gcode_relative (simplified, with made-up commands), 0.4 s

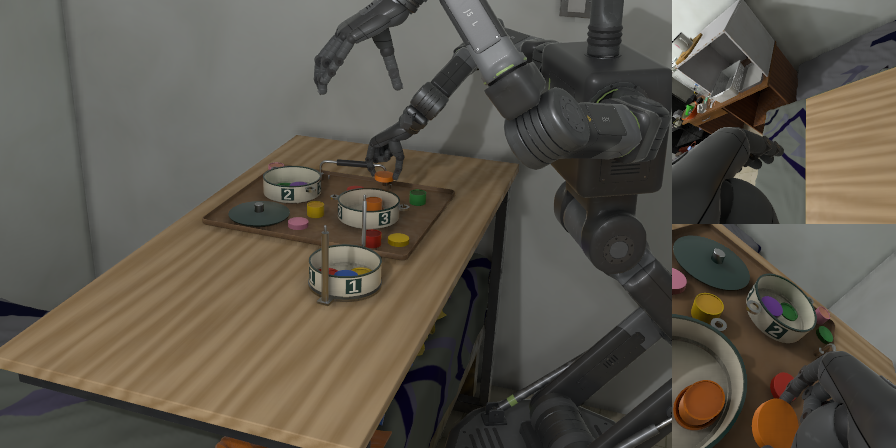R 378 -371 83, 0 0 -100, 86 -51 0, 27, tips 15 17 124, 15 75 125, 7 43 65, -10 41 58, -21 40 52. L 523 317 494, 0 0 -100, -100 0 0, 96, tips 15 12 123, 21 -106 124, 4 -106 125, -13 -107 122, -28 -104 102. Base. Camera 673 1601 832, -8 -91 -41, -100 9 1

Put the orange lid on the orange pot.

T1 G91 G1 X29.4 Y51.4 Z-9.7 A-0.1 B0.2 C5.2 S12.5
T1 M100 (middle) 0.0 1.0 -1.5
T1 M100 (ring) -0.4 0.8 -1.0
T2 G91 G1 X1.6 Y0.7 Z-0.8
